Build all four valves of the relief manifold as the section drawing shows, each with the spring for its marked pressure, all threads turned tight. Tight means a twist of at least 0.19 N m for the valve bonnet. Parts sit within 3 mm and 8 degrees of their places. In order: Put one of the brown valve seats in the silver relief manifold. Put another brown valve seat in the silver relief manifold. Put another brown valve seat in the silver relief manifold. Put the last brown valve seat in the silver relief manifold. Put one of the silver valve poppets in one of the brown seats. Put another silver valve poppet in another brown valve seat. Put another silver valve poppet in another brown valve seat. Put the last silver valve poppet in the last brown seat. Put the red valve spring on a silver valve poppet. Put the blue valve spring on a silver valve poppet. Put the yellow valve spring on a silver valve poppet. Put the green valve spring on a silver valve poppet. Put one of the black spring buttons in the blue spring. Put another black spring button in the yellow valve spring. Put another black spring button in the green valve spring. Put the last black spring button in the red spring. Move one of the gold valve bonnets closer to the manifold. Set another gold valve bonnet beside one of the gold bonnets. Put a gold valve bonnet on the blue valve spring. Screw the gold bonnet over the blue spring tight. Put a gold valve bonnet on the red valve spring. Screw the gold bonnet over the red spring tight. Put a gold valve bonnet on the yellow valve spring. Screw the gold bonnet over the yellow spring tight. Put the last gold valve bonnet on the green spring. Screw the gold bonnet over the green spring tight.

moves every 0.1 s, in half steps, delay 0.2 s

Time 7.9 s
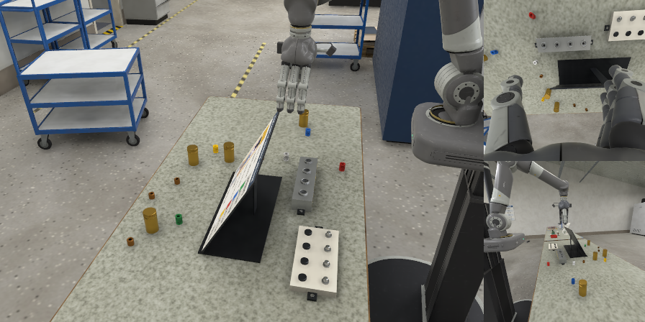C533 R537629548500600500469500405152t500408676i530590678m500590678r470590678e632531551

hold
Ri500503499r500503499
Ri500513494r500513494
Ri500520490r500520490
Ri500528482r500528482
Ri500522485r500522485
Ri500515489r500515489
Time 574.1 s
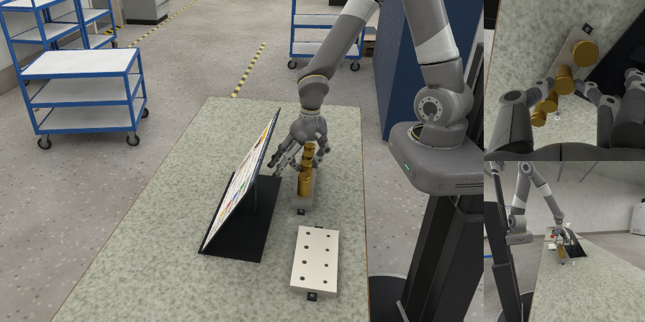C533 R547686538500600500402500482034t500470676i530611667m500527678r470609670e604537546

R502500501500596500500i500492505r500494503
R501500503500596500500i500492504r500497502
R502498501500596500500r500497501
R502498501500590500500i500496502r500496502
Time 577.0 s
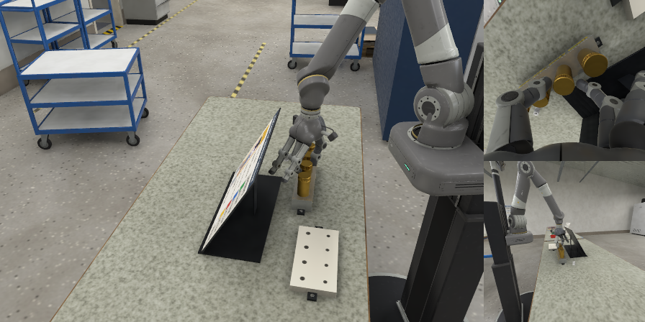C533 R547686538500600500422500437046t500464676i530625657m500533678r470621660e605538550

Rt500505500m500494500
Rt500499500m500494500
Rt500504499i500498502m500492498r500503497
Rt500510497i500494505m500485495r500499501
Rt500515496i500493506m500479492r500495504
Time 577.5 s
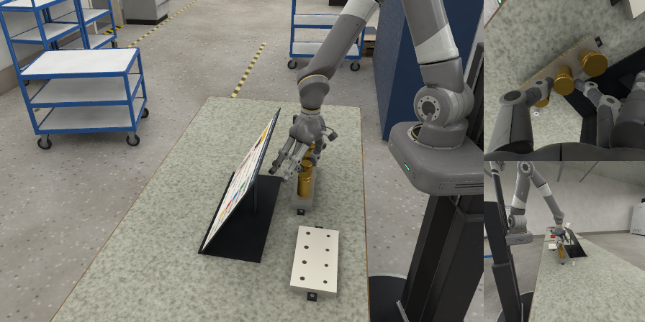C533 R547686538500600500422500437036t500468676i530625657m500528679r470621660e605538550

R502500501500506500500i500493506r500493506
R502500501500540500500t500515496i500492506m500479492r500492506
R500498500500578500500i500492506r500492506
R499498502500594500500i500492506r500493505e494494478
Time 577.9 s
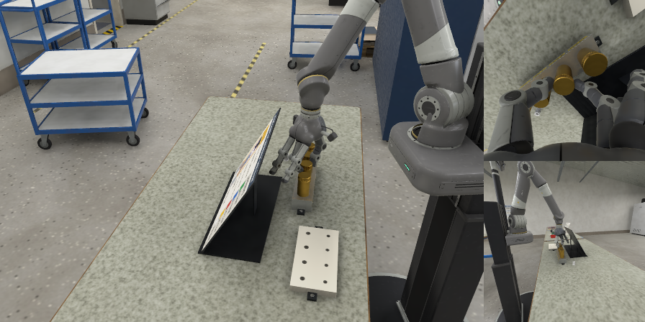C533 R547686538500600500418500442033t500470676i530618663m500526678r470615665e605538550

R499500502500596500500i500492505
R501500503500596500500i500493505r500498501
R501498503500596500500i500496502
R501498503500596500500i500496502
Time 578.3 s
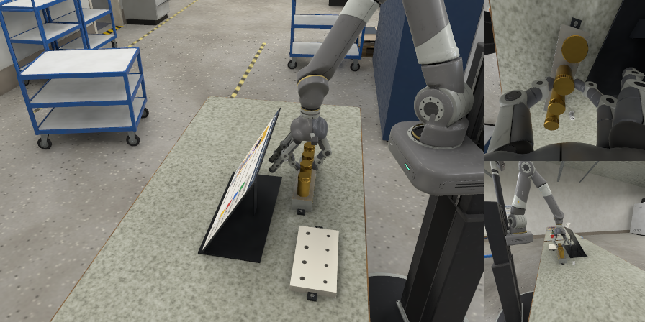C533 R547686538500600500400500501033t500470676i530610669m500526678r470608670e604536545

R502500501500596500500i500501499r500497502
R502500501500596500500r500495503
R501498503500588500500e501498487
R502498501500554500500i500506496r500498501
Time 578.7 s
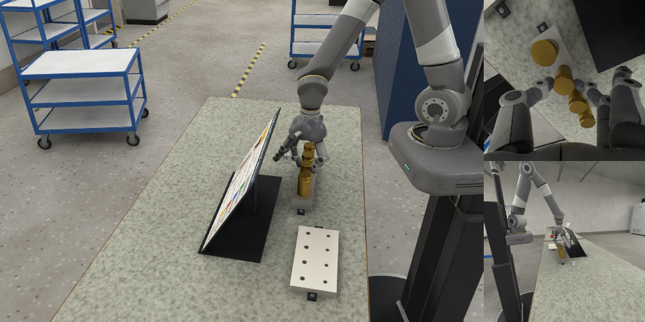C533 R547686538500600500434500575033t500470676i530601675m500526678r470607671e602535539

Rr500499501
hold
hold
Rt500507498i500503498m500489497r500499500
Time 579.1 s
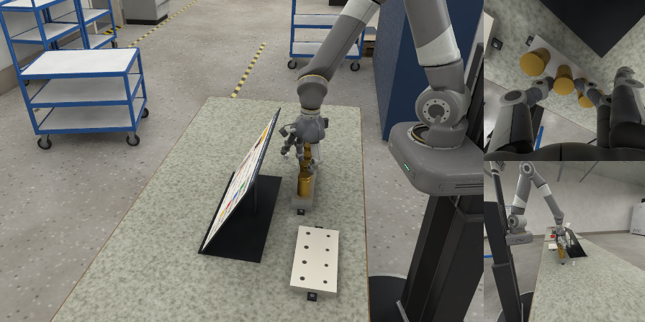C533 R547686539500600500463500593033t500470676i530603673m500526678r470604673e602535537

Rt500501500i500501500m500499500r500500499
Rt500498500m500501500r500501499
R502500501500490500500t500497500m500503500
R500500500500456500500t500496500m500504500
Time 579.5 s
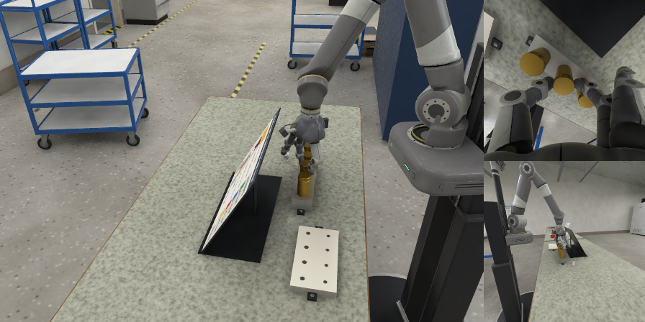C533 R547686539500600500463500593034t500469676i530602674m500527678r470602674e602535537

R500500500500420500500t500495500i500506496m500506500r500506496
R500500500500406500500t500497500i500513491r500513491
R500500500500406500500t500499500r500513491
R498500499500406500500i500512491r500514490
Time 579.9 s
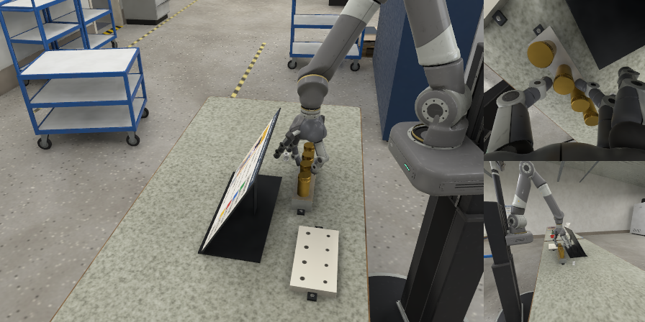C533 R547686539500600500428500569044t500464676i530606672m500532679r470606671e603535539

R498500499500406500500i500510492r500510492e504506528
R501500498500406500500i500508493r500507494
R501500498500406500500i500506495
R501500498500406500500r500502498
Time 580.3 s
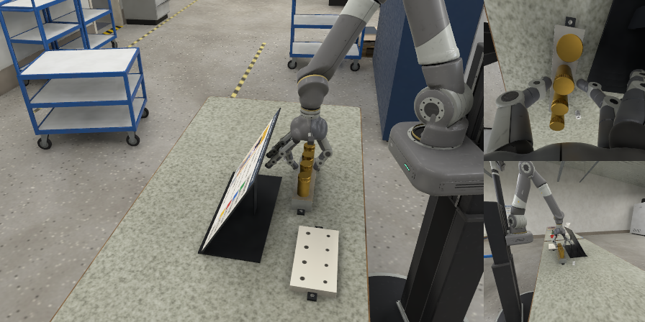C533 R547686538500600500400500503047t500464676i530621661m500534679r470621660e604536543

R500500500501412498500i500504497e505508531
R500500500501446498500i500502498r500501499
hold
hold
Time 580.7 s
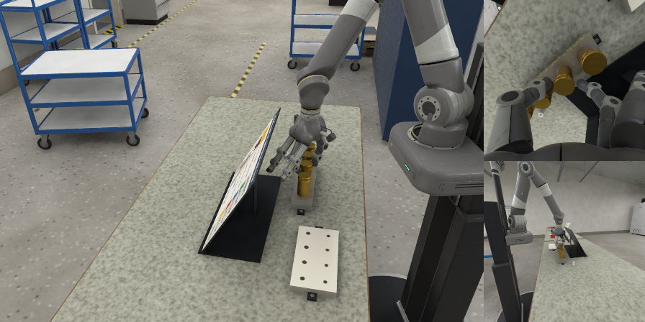C533 R547686538500600500420500440047t500464676i530624658m500534679r470624657e605538549

hold
Rt500505500m500495500
Rt500506500m500494500
Rm500494500
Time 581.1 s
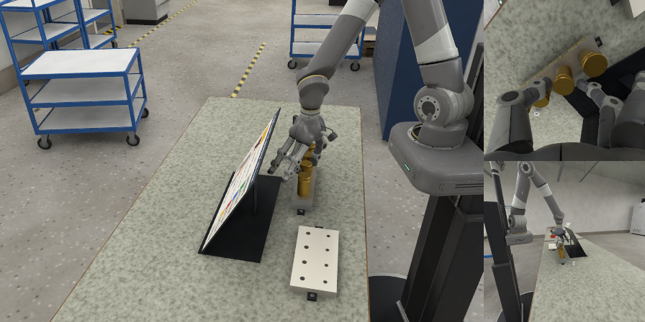C533 R547686538500600500422500438047t500464676i530625657m500534679r470625657e605538550

Rt500506500m500494500
Rt500501499m500494499
Rt500503499
Rt500508497i500496504m500488496r500496504
Rt500514496i500493506m500481493r500493506
R500500500500506500500t500515495i500493506m500479492r500493506
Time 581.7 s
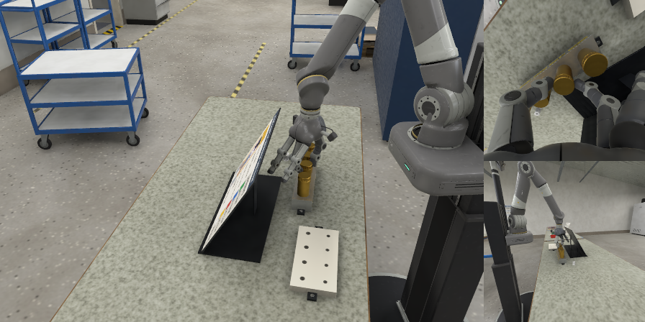C533 R547686538500600500421500438036t500468676i530625657m500528679r470625657e605538550

R500500500500540500500t500515496i500492506r500492506
R499500502500578500500i500492506r500492506
R499498502500594500500i500492506m500479493r500492506
R499498502500594500500i500492505r500492505
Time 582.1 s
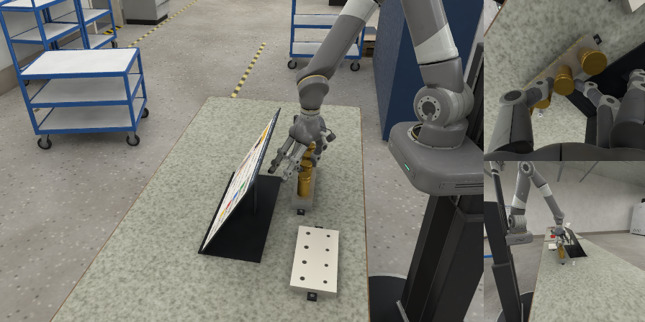C533 R547686538500600500414500449033t500470676i530617663m500526678r470617663e604538549

R501500503500594500500i500492505r500492505
R501500503502596501500i500493504r500492505
R501500503502596501500i500492504r500492505e498496480
R501500503500596500500
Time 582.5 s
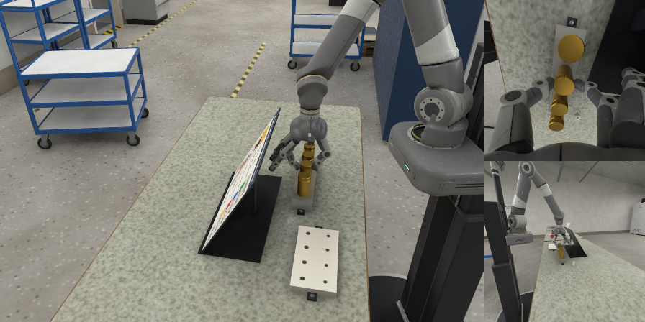C533 R547686538501600500402501520033t500470676i530607670m500526678r470607670e603536543

R502500504500596500500i500494503r500496502
R501500503500588500500i500494503
R501500503500554500500
Rr500498500
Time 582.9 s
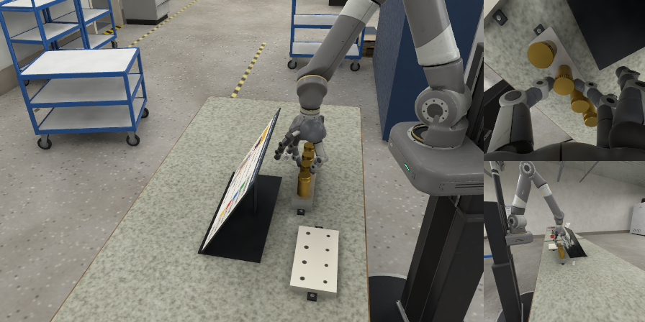C533 R547686538500600500441500581033t500470676i530600674m500526678r470600674e602535538

hold
Rr500497501
Rt500511497m500484495r500498501
R502500501t500504499m500495499r500500501
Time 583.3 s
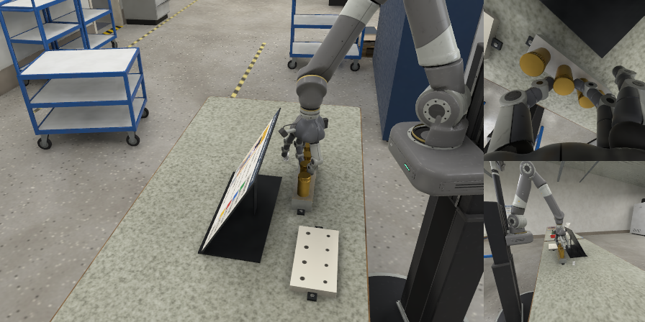C533 R547686539500600500463500593033t500470676i530595676m500526678r470597675e602535537

Rt500499500m500501500r500501500
Rt500498500m500502500
R502500501500490500500t500497500m500503500
R500500500500456500500t500496500m500504500
R500500500500422500500t500495500i500514492m500505500r500514492
R500500500500408500500t500497500i500519489r500520488e506504525
R498500499500406500500t500499500i500523485r500520487
